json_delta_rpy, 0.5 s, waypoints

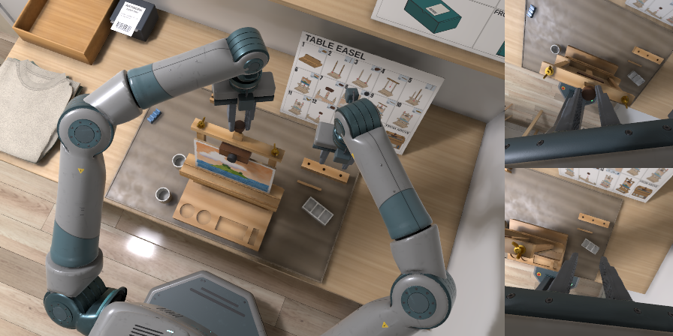R 623 -168 366, 0 0 -100, 21 -98 0, 44. L 598 73 399, -21 -1 -98, 55 -83 -11, 27. Camera 235 -135 1455, 25 12 -96, 43 -90 0

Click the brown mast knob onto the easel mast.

{"right": {"rotation": {"roll": -0.1, "pitch": 0.0, "yaw": 0.0}}, "left": {"position": {"x": -4.6, "y": -0.5, "z": -11.1}, "rotation": {"roll": -0.7, "pitch": 0.3, "yaw": 0.0}, "grip": 0.00}}
